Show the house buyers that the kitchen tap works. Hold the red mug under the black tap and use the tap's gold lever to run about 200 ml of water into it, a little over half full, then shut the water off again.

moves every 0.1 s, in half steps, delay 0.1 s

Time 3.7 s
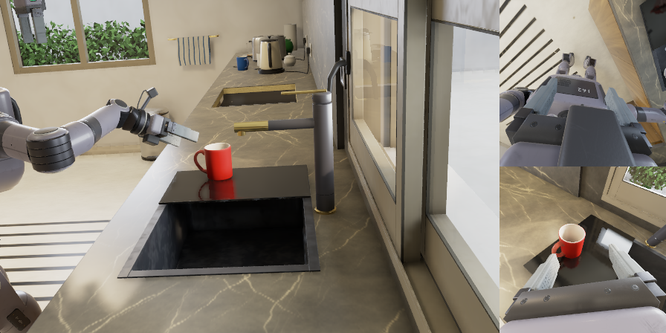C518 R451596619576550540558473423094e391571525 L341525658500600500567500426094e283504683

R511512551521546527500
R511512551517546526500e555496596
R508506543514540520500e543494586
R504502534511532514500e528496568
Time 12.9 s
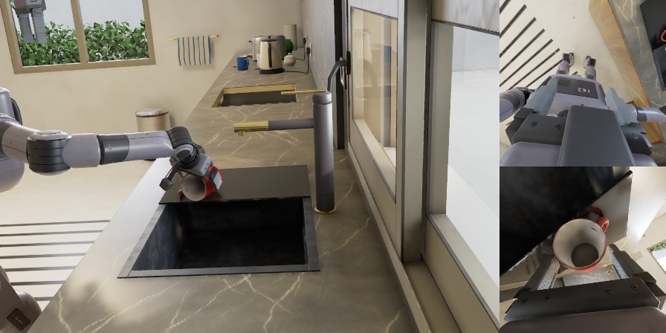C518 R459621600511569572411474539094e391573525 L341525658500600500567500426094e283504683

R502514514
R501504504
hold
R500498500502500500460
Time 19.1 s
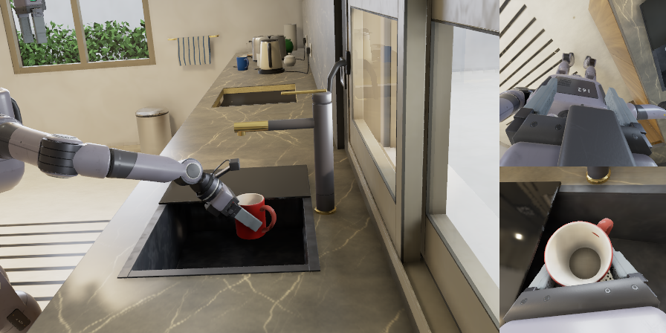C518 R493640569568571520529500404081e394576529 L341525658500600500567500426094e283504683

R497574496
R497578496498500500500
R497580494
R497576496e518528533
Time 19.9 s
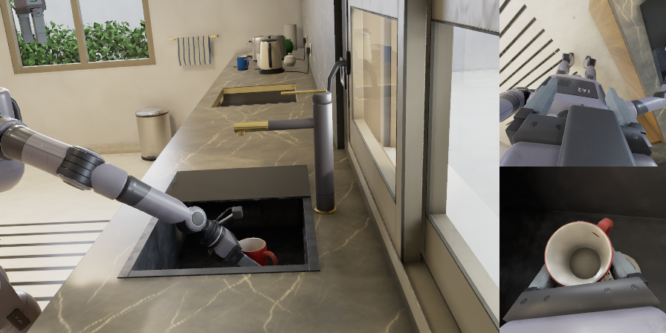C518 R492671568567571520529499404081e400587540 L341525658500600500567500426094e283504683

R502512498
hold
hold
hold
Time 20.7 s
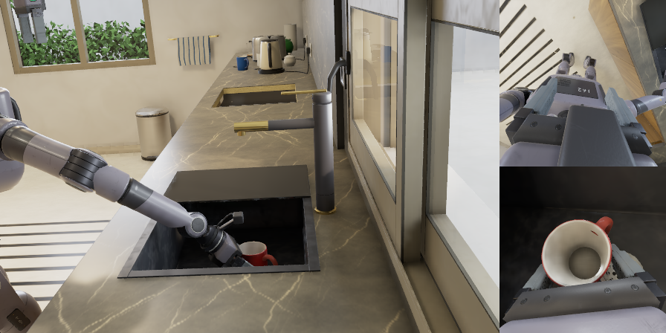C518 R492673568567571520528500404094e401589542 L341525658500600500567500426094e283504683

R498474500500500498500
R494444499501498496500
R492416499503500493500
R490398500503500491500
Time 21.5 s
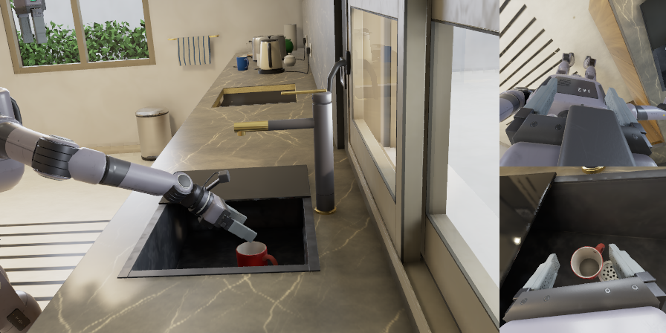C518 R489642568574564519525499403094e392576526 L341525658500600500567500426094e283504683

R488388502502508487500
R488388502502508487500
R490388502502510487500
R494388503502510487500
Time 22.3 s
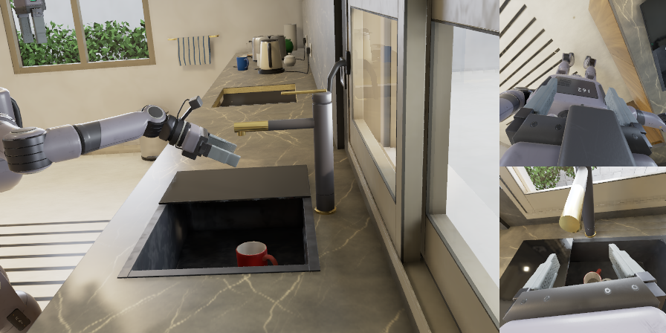C518 R486592569588547509511498401094e382569517 L341525658500600500567500426094e283504683

R510388500503512485500
R521388502503514483460
R543402501501512484460
R565416499501510484460
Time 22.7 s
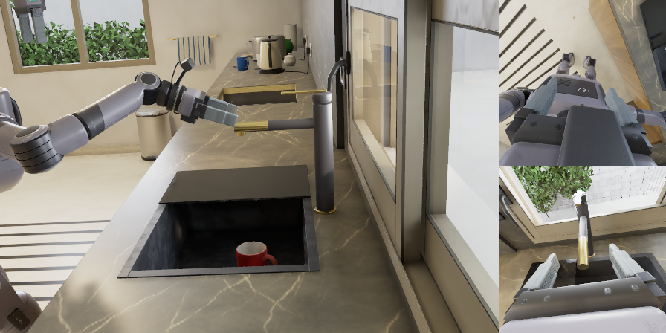C518 R489568569593536501502499400094e386569520 L341525658500600500567500426094e283504683

R586444495502510486500
R597468495502508489460
R583486498501504492485
R559496498501502494500
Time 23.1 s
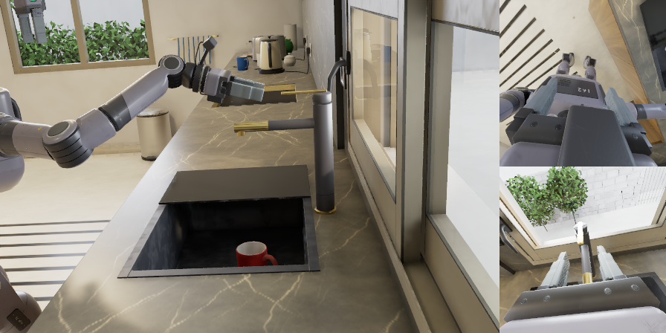C518 R507557568596528495495500400054e398571533 L341525658500600500567500426094e283504683

R530498497499502496500
R510500498
hold
R500502500
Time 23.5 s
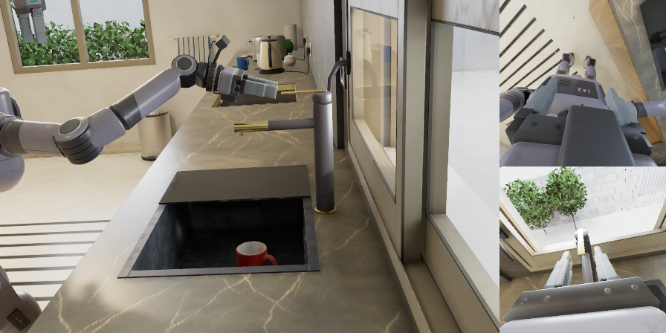C518 R513557568596526494494500400043e402571539 L341525658500600500567500426094e283504683

hold
hold
R514504500500500500495
R531510501
R543514503
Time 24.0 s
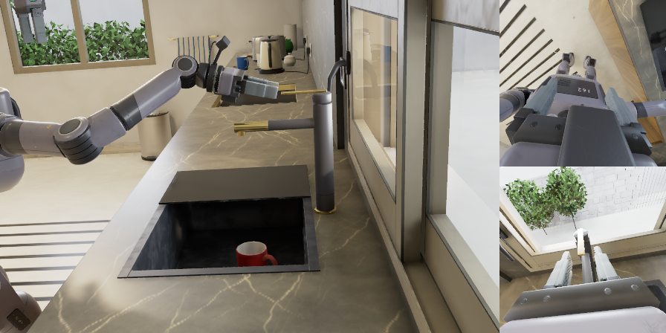C518 R514557567596526494494500400043e402571540 L341525658500600500567500426094e283504683

R547514502
R539512501
R529510501
R514506500
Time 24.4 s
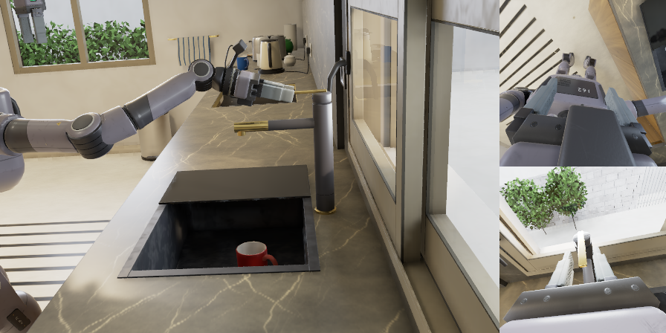C518 R523560568596526494494500400038e406571549 L341525658500600500567500426094e283504683

R504500499
R500498500
R500500500502500500462
hold
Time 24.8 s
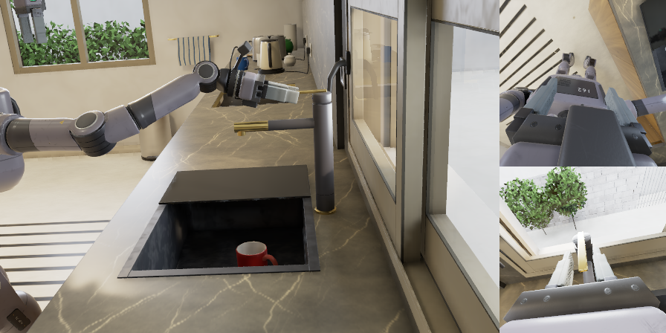C518 R525560568596526494494499400038e407570551 L341525658500600500567500426094e283504683

R500500500
hold
hold
hold
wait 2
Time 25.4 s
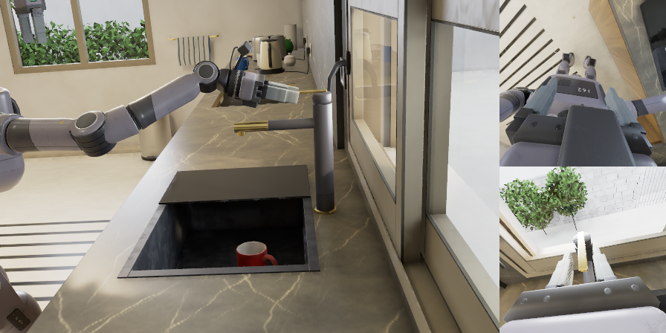C518 R525561568596526494494500400026e407571551 L341525658500600500567500426094e283504683

hold
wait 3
R500496500499500506500
R500492502500500512500
R500494502502500510500
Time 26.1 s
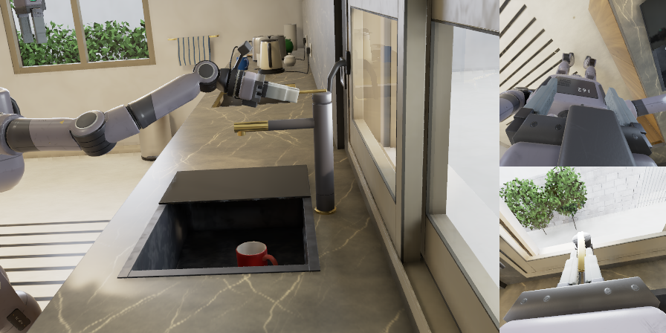C518 R525560568596528494494500400014e407570552 L341525658500600500567500426094e283504683

hold
hold
hold
R500500502500500500540
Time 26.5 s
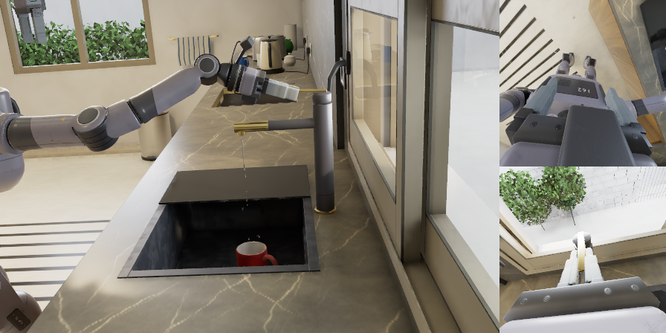C518 R525559568595532494494500400014e408568554 L341525658500600500567500426094e283504683

R500500502500500500540
R500500502500500500540
R500500502500498500540
R500500502500498500540
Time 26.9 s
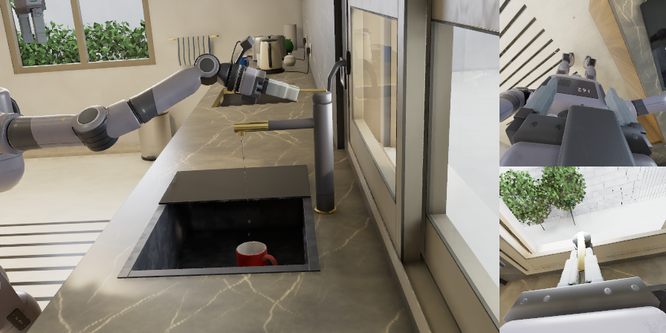C518 R525559568595532494494500400014e408568554 L341525658500600500567500426094e283504683

R500500498502500500516
R499500496500502500540
R477498498500500500500
R445496501500498500500e471512430
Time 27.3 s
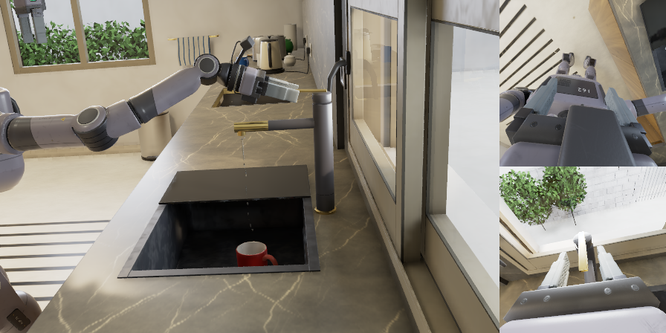C518 R525559568595532494494500400054e408568554 L341525658500600500567500426094e283504683

R415494501500496500500e459510406
R397496502498496502500
R391508503498496502500
R393522503498494502500
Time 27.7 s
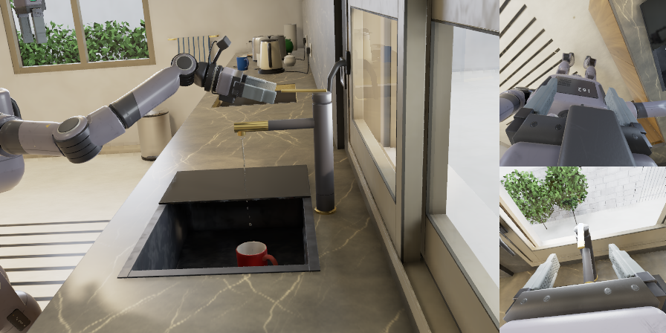C518 R509558568595532496496500400094e400570536 L341525658499600500567500426094e283504683

R407550502499492506500
R427578501498490513500
R454602502497488517500
R478612500497488517500
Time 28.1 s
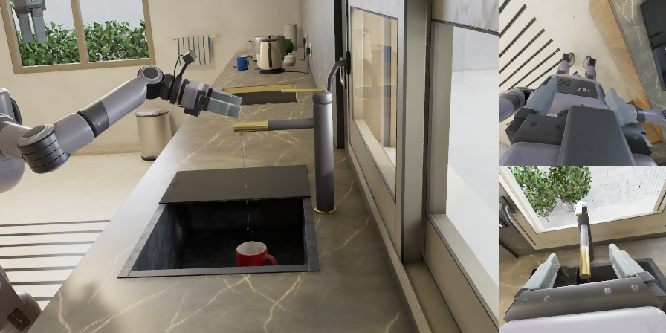C518 R489568569593536501502499400094e387570521 L341525658500600500567500426094e283504683

R492614499499488516500
R496616499499488516500
R500614498499488516500
R502614498499488516500
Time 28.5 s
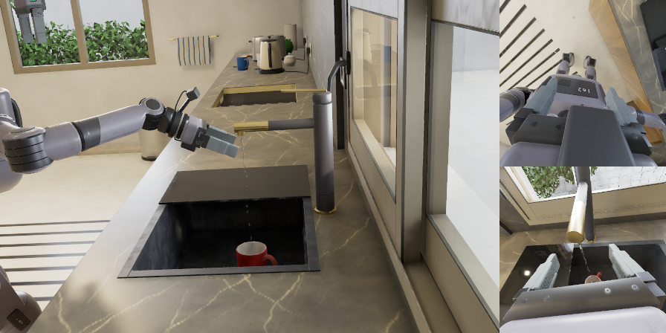C518 R486593569588547509511498401094e382568517 L341525658500600500567500426094e283504683

R504614499498490514500
R506612499498492513500
R508612499498490513500
R510614496498490513500
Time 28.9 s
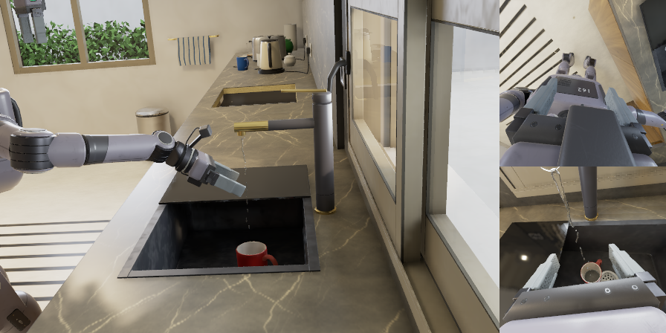C518 R487617568582556515519499402094e385570519 L341525658500600500567500426094e283504683

R510610496498492514500
R510608496498492514500
R508588497498492511500
R506566499499494506500
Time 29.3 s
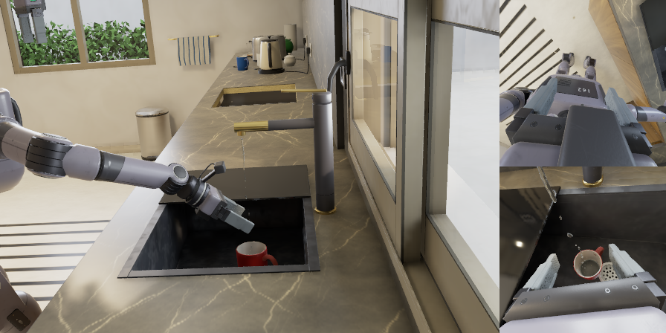C518 R489641568574564519526500403094e391575525 L341525658500600500567500426094e283504683

R504536499499496504500
R502514500
R500500500500500500500
hold
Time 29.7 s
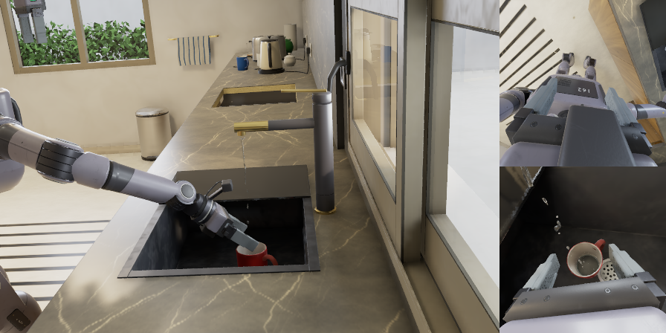C518 R490651567571567521529500404094e393579528 L341525658500600500567500426094e283504683

hold
hold
hold
R502504500
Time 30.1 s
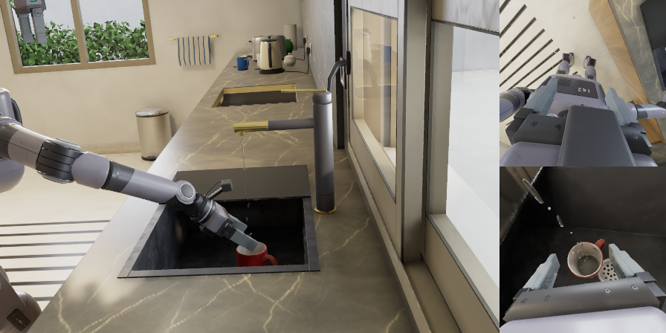C518 R489651567571567521529500404094e393579528 L341525658500600500567500426094e283504683

R509522503
R515542505e521520529
R517562505e523526539
R515570505
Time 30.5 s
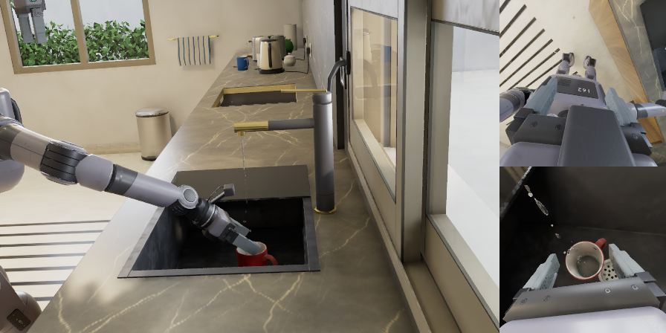C518 R491656568571567521529500404094e395581531 L341525658500600500567500426094e283504683

R506568501
R504550499
R502526498
hold
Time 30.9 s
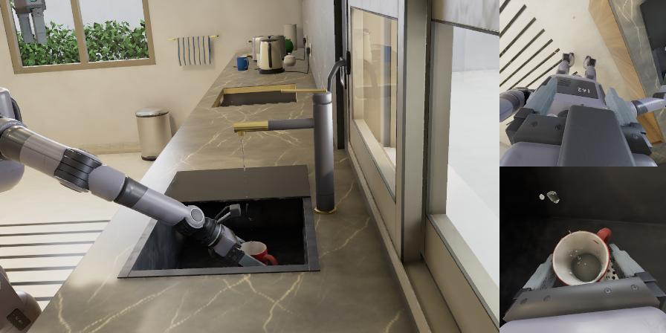C518 R493669569571567522529500404094e399588538 L341525658500600500567500426094e283504683

hold
R500498502500500500460
R500498500500500500460
R500500500500500500460
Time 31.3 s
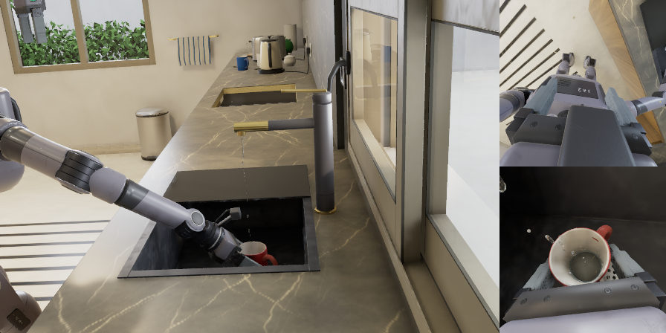C518 R493670568571567521529500404094e399589539 L341525658500600500567500426094e283504683

R500500500500500500460
R500500500500500500490
R500500500500500500490
R500500500500500500490
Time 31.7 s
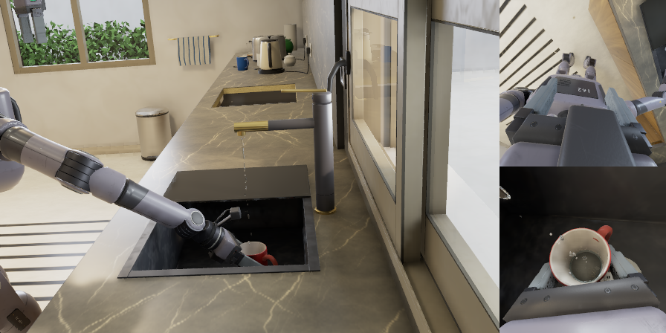C518 R493670569571567522529500404081e399589539 L341525658500600500567500426094e283504683

hold
hold
hold
hold
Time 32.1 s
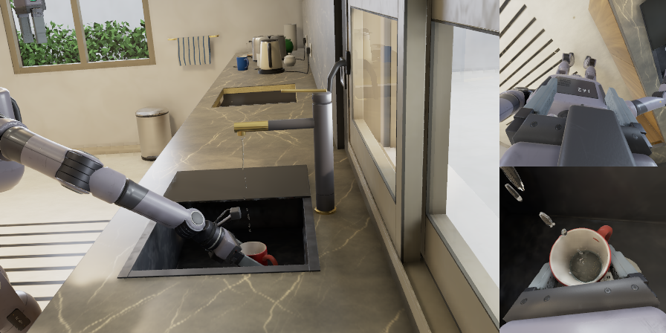C518 R493670569571567522529500404081e399589539 L341525658500600500567500426094e283504683

hold
R500480500
R500458500
R502434500
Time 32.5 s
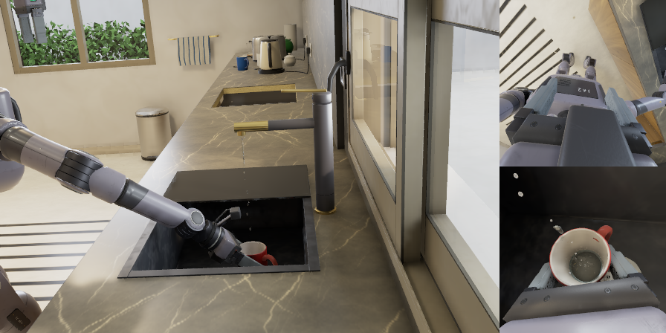C518 R493669569571567521529500404081e399588538 L341525658500600500567500426094e283504683

R498422500
R498416500
R500414500
R500416500
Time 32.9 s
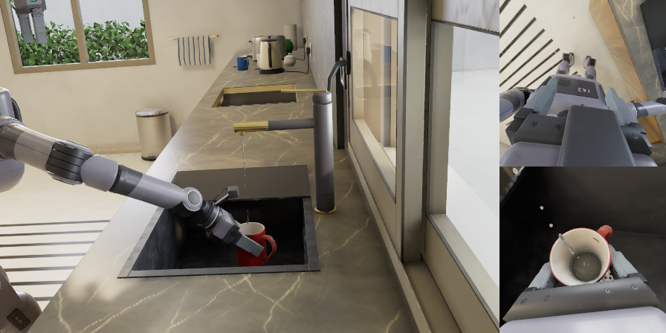C518 R493653568571567521529500404081e396580532 L341525658500600500567500426094e283504683

R500424500
R500440500
R500456502
R500476500
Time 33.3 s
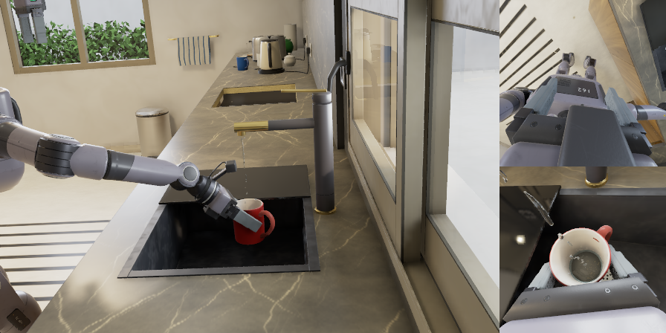C518 R493638568571567521529500404081e393575527 L341525658500600500567500426094e283504683

R498492500
hold
hold
R500498500
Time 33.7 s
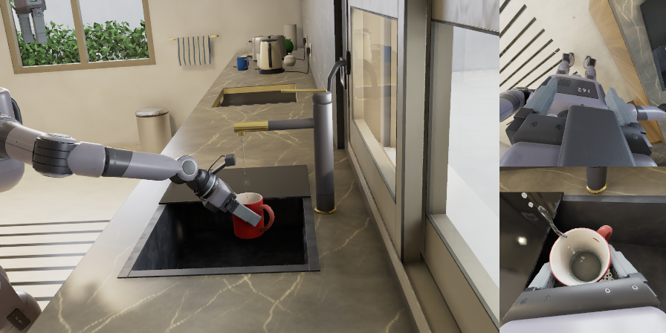C518 R493635568571567521529500404081e392575526 L341525658500600500567500426094e283504683

hold
hold
hold
hold
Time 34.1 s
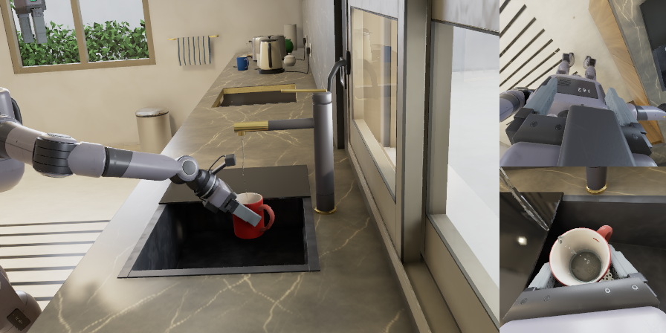C518 R493635568571567521529500404081e392575526 L341525658500600500567500426094e283504683

hold
hold
hold
hold
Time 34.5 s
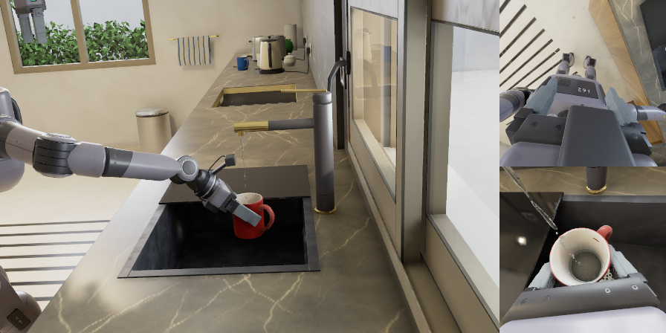C518 R493635568571567521529500404082e392575526 L341525658500600500567500426094e283504683

hold
hold
hold
hold
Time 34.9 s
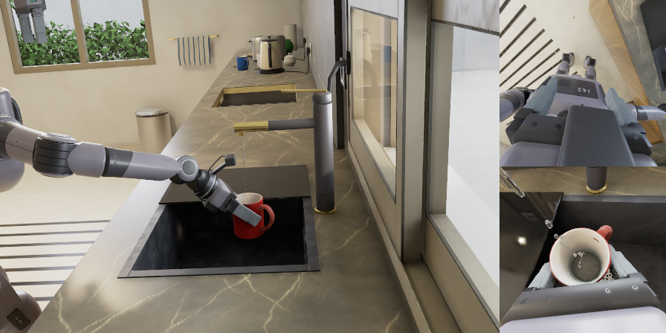C518 R493635568571567521529500404082e392575526 L341525658500600500567500426094e283504683

hold
hold
hold
hold
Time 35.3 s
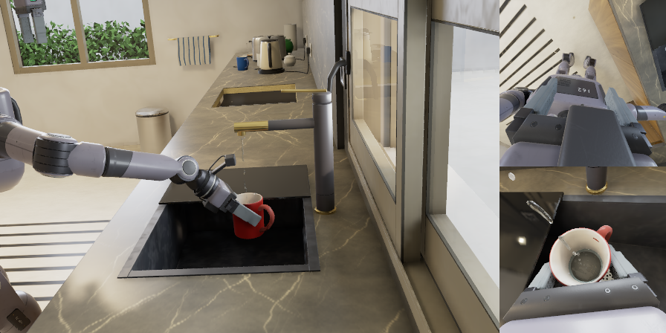C518 R493635568571567521529500404082e392575526 L341525658500600500567500426094e283504683

hold
hold
hold
hold
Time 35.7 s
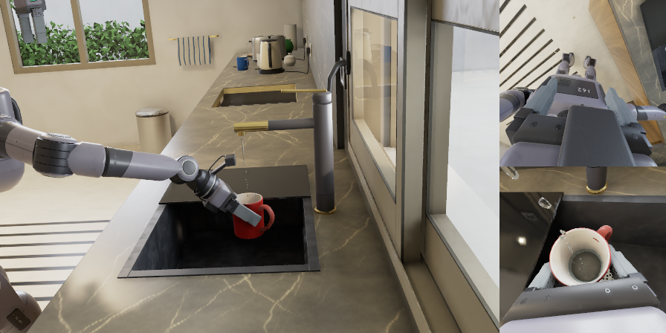C518 R493635568571567521529500404082e392575526 L341525658500600500567500426094e283504683

hold
hold
hold
hold
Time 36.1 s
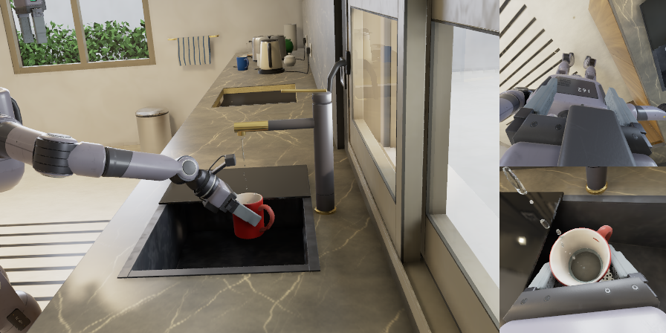C518 R493635568571567521529500404082e392575526 L341525658500600500567500426094e283504683

hold
hold
hold
hold
